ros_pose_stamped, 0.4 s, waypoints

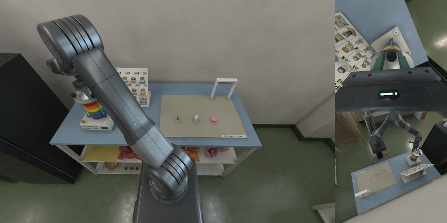R 485 445 1036, 0 0 -100, -88 47 0, 38. Base. Head 1 49. Camera -91 4 1571, 65 1 -76, 2 -100 0
pose: {position: {x: 0.4852, y: 0.4446, z: 1.0362}, orientation: {x: 0.513, y: -0.858, z: 0.001, w: 0.003}}
gripper: {position: 0.0376}
base: {forward: 0.0000, left: 0.0000, turn_left: 0.000}
head: {pan: 0.018, tilt: 0.859}

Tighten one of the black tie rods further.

pose: {position: {x: 0.4850, y: 0.4445, z: 1.0659}, orientation: {x: 0.822, y: -0.570, z: 0.000, w: -0.001}}
gripper: {position: 0.0437}
head: {pan: 0.016, tilt: 0.859}
